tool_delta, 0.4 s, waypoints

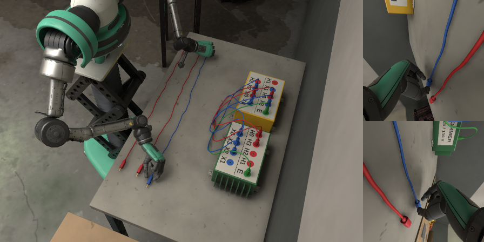R -107 1186 563, -27 64 -72, 94 1 -34, 10, tips 15 29 124, 15 64 125, 7 44 75, -10 40 66, -21 39 59. L 156 1186 1284, 25 64 72, -94 -1 34, 10, tips 15 -29 124, 15 -64 126, 7 -43 74, -10 -40 66, -21 -39 60. Base. Camera 1209, 1 82 58, 100 -1 0

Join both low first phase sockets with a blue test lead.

R509501506500500500501t500499500i500500500m500500500r500500499l500500500 L509500507500500500501t500501500i500500500m500500500r500500500l500500500 B500500500
